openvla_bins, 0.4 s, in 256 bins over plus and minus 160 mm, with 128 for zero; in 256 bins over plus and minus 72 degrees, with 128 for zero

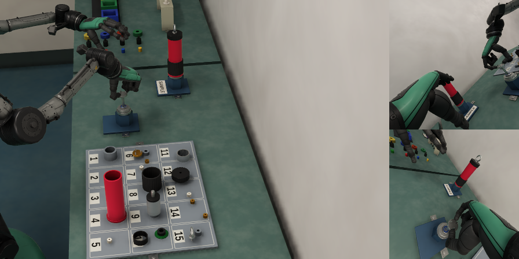R -223 -106 2033, -6 78 63, 65 -44 61, 14, tips 18 26 107, 18 66 108, 7 45 62, -10 43 56, -22 42 51. L -275 -282 2192, 64 76 14, -63 41 67, 96, tips 15 12 123, 21 -106 124, 4 -106 125, -12 -107 122, -28 -104 102. Base. Camera 1184, 0 -82 -58

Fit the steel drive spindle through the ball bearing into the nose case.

128 129 129 127 127 125 0 128 128 128 128 128 128 128 128 128 128 128 128 128 128 128 128 128 128 128 128 128 255 128 128 128 128 128 128 128 128 128 128 128 128 128 128 128 128 128 128
